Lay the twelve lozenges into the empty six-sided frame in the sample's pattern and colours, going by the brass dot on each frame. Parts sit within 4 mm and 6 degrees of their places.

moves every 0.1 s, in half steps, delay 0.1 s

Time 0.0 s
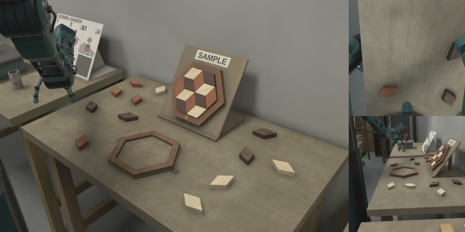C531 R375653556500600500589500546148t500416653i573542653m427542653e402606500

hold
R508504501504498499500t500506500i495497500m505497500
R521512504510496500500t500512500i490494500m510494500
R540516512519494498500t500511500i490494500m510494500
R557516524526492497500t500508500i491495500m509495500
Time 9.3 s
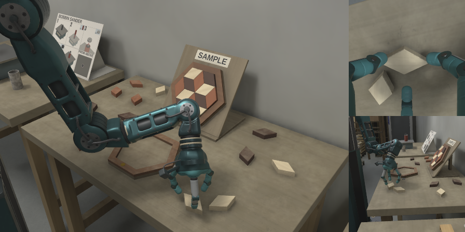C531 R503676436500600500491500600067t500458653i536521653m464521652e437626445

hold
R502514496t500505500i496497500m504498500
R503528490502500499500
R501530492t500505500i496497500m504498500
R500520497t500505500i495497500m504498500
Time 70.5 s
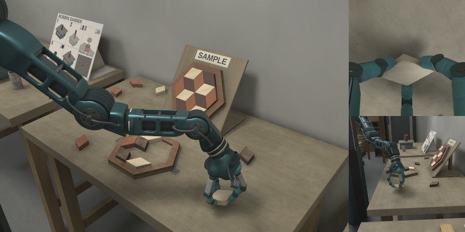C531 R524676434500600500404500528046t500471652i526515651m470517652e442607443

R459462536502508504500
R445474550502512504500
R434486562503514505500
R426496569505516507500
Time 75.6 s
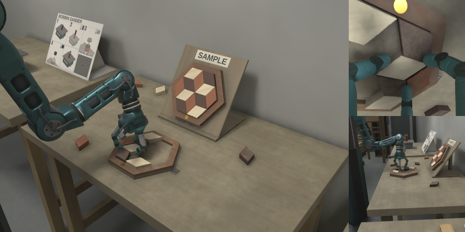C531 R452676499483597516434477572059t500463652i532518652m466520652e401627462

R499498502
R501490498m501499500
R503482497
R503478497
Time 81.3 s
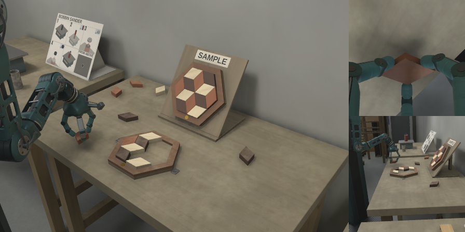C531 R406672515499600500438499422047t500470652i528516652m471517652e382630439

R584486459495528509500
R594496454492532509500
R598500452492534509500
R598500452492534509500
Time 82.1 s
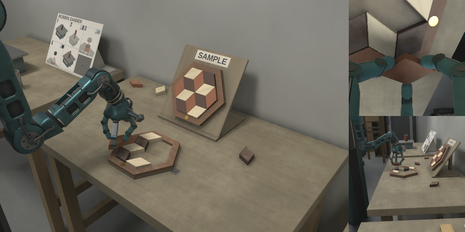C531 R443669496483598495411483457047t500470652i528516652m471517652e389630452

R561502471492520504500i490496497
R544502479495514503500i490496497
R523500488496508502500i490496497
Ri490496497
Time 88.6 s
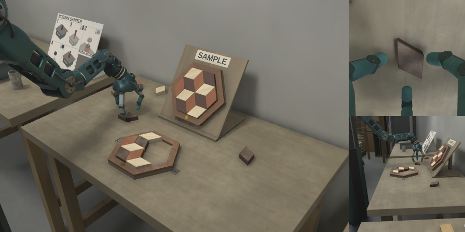C531 R442676564500600500406500467067t500459652i536521652m464521652e402613496

R500512494t500505500i496498500m504498500
R499524489
R499528489t500505500i496498500m504498500
R499524492t500505500i496498500m504498500
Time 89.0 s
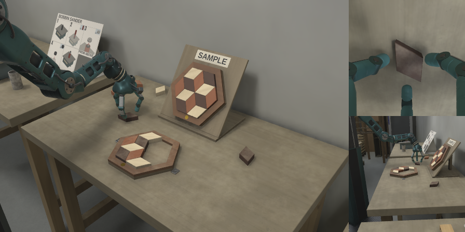C531 R441678563500600500406500467060t500463652i533519652m467519652e402613495

Rt500505500i496498500m504498500
R500504500t500505500i496498500m504498500
Rt500505500i496498500m504498500
Rt500501500i499499500m501499500
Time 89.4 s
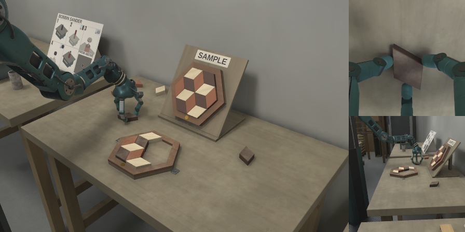C531 R441681562500600500406500467050t500469652i530517652m471517652e402614495

Rt500503498i494496498m505497498
Rt500507497i489494496m509495496
R500498500t500508497i488493496m511494496
R500480500
R500460497500502500500
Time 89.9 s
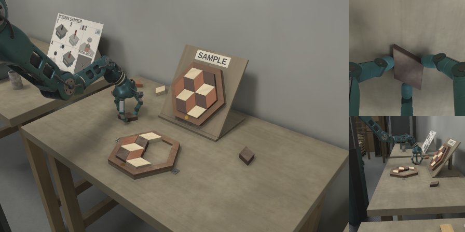C531 R441681562500600500406500467047t500470652i529517652m472516652e402614495

R503452487502506501500
R509456474500510503500m510495497
R518466457497518503500m510495497
R525476443497524503500
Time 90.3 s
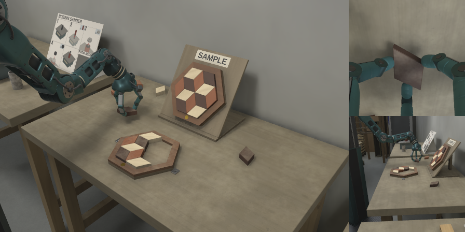C531 R442672559499600500404499471047t500470651i529517652m472516652e401615492

R528486429498528506500
R530496421496532507500
R533500418495534506500
R533500418495534506500
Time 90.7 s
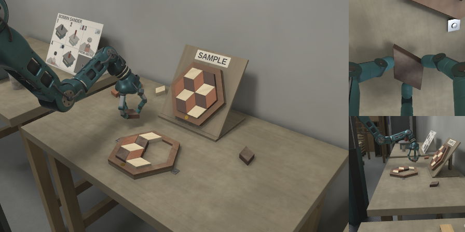C531 R448669545495600499401495491047t500470651i529517652m473516652e403619485

R533500418495534506500
R533502418493534505500
R533500418493534505500m510496497
R531500416493534505500m510496497
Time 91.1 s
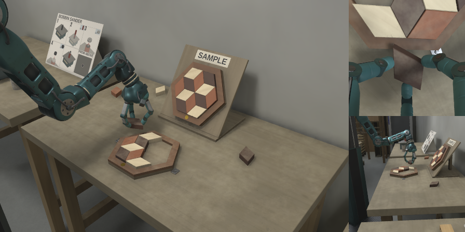C531 R454669527491600498402491517047t500470651i529517652m473516652e405622478

R531500419493534505500m510496497
R531502419492532504500m510496497
R533502418491532505500m510496497
R531504419491532505500i488493496m510496497
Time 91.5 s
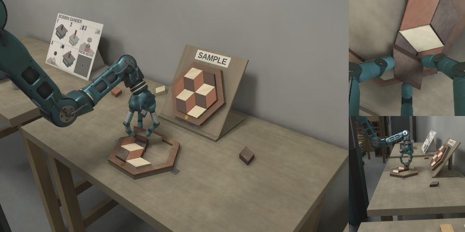C531 R461669509486599496409489541047t500470651i529517652m472516652e408623472

R529504425492530504500m510496497
R525504433492528504500m510496497
R521502447495522503500m510496497
R515502463496514502500m510496497
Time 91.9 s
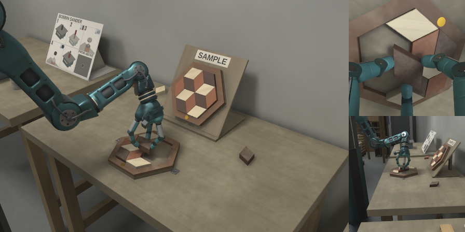C531 R467670492482598494422489561047t500470651i529517652m472516652e411623468

R507502482497508500500m510496497
R502500494m510497497
Rm510497497
Rm510497497
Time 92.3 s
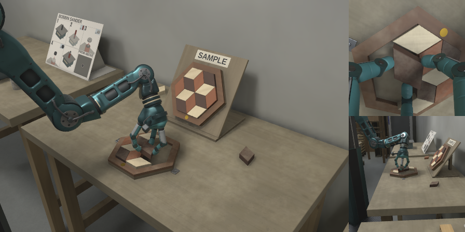C531 R469670487480598494427489567047t500470651i529517652m472516652e413623467

Rm510497497
R502504501500496500500m511497497
R505510504500494500500m511497497
R503520503m511497497
R502526501m511497497
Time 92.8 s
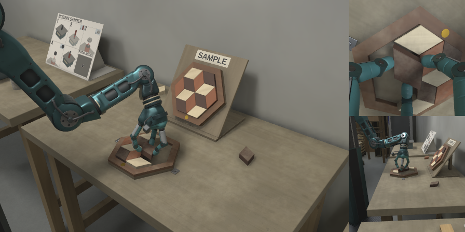C531 R469672487481598494425489565047t500470651i529517652m472516652e413623467

R500526500m511497497
R500522500m511497497
R500512500m511497497
Rt500506498m511497497
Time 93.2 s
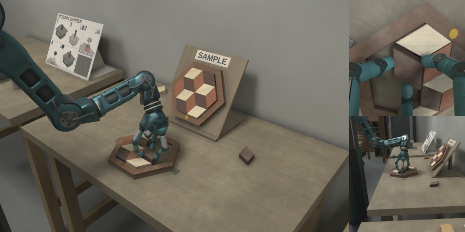C531 R470677488481598493425489565047t500470651i529517652m472516652e413623467

R500500500m511497497
Rm510497497
Rt500504499i491495497m508498498
Rt500501499i497498499m503499499
Rt500499500i501500500m499500500
Rt500499500i501501500m499501500
Rt500498500i501501500m499501500
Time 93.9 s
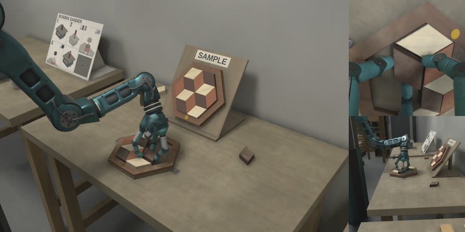C531 R470677488481598493425489565049t500469651i530517652m472516652e413623467

Rt500498500i502501500m498501500
Rt500497500i503502500m497502500
Rt500496500i502501500m498501500
Rm498501500
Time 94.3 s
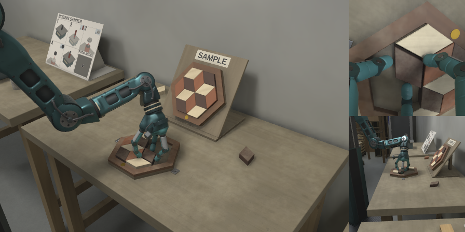C531 R470677488481598493425489565054t500467652i532519652m469518652e413623467

Rt500497500
Rt500498501
R494500498
R490500497
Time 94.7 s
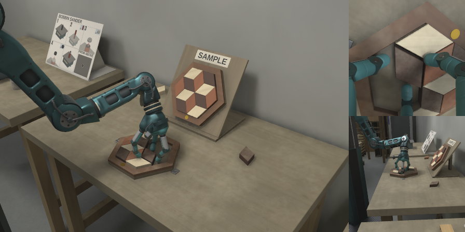C531 R470677488481598494425489565059t500462652i533519652m468519652e413623466

R488500495
R491500498
R496500499
R498498499
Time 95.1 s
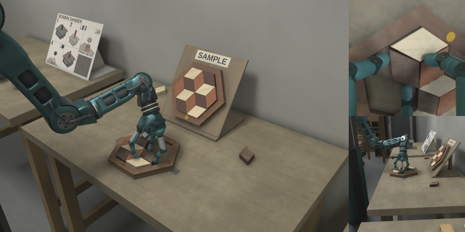C531 R467677487481598494425490565059t500462653i533519652m467519652e411624466

R500488500
R503480500
R504474501
R502474501
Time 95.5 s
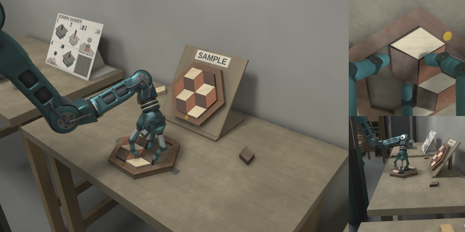C531 R468674487481598493425490565059t500462653i533519652m467519652e411624466

R500484500
hold
R500500500
hold
R502498501500498500500t500497500i502501500m497502500
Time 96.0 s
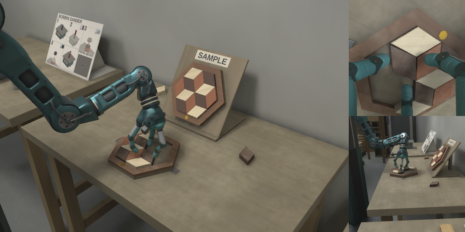C531 R468672487481598493425489565059t500462653i533519652m467519652e411623466

R506484502501494498500t500496500i503502500
R512464505504488495500
R516444509506480492500
R521430510509472489500
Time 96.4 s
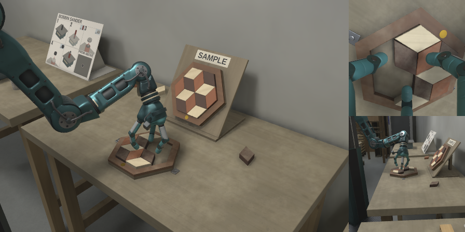C531 R470666488483598494420490560066t500458653i536521652m465520652e412623466

R524418512510468488500
R527414512509468486500
R527418512507470488500
R522426511505472488500
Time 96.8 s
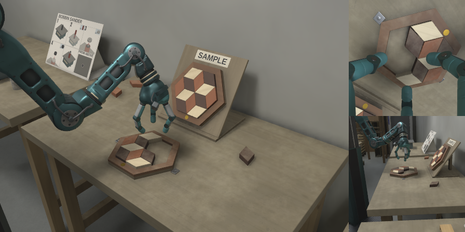C531 R475649490494600498408495539066t500458653i536521652m465520652e414622467

R518442510502478491500
R512460507502486494500
R506478502503494497500
hold
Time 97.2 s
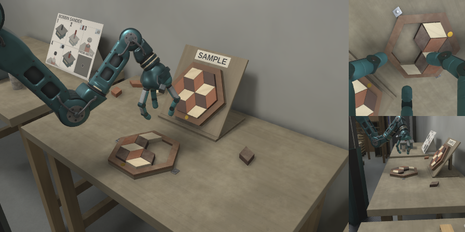C531 R479638492500600500403500526066t500458653i536521652m465520652e418620469

hold
R500502500500500500500
hold
B503500506
R500500500 B509500515
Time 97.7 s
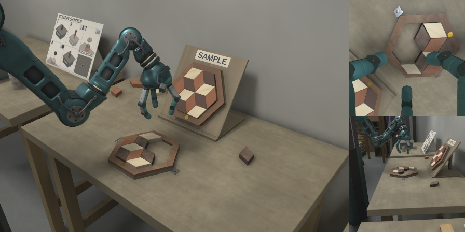C531 R479637492500600500403500525066t500458653i536521652m465520652e418620469

B516500527
R505502504 B522501538
B528501548
B533502556
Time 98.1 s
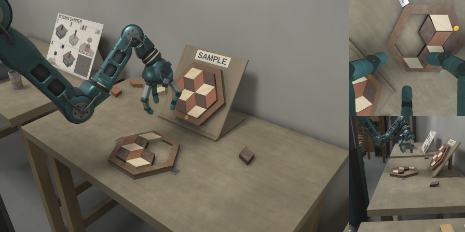C531 R480637502500600500402500518066t500458653i536521652m465520652e421620474

B537502563
R500500503 B540503569
R498500501500498500500 B543503574
B545503577
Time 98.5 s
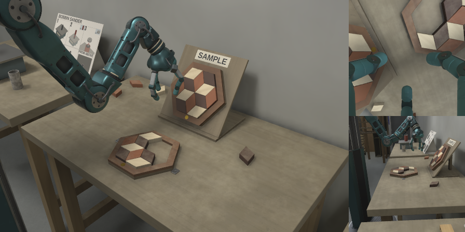C531 R482637528500600500400500500066t500458653i536521652m465520652e429620490

B547503579
R499500503 B547504580
B546504579
B544503574
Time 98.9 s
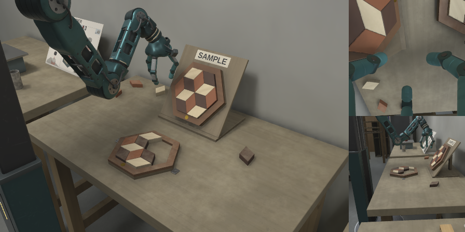C531 R477637561500600500403500475066t500458653i536521652m465520652e434620511

B541503568
B538503564
R500500498 B533502557
B528502547
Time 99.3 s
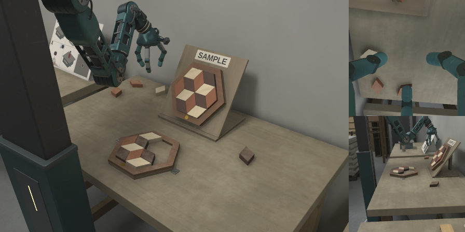C531 R465637589500600500411500455066t500458653i536521652m465520652e435620531

B523502538
R500498496 B517501528
B510501516
R502498496500502500500 B504501507
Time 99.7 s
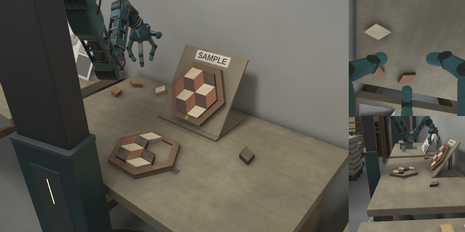C531 R457638604500600500417500445066t500458653i536521652m465520652e433620542

hold
hold
hold
hold
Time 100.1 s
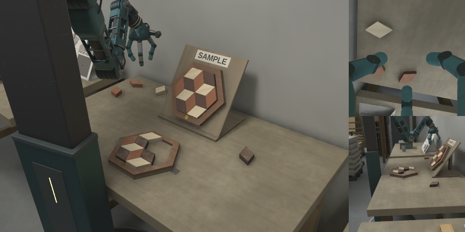C531 R456637605500600500417500445066t500458653i536521652m465520652e433620544

hold
hold
hold
hold
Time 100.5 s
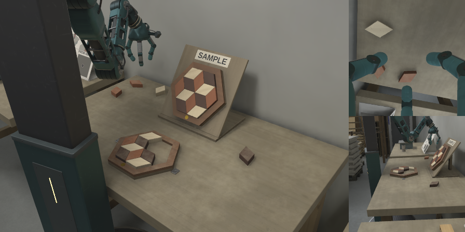C531 R456638605500600500417500445066t500458653i536521652m465520652e433620544

R496514512500498500500 B500500500
R491530528500494500500
R485546544500490500500
R481558554500488500500
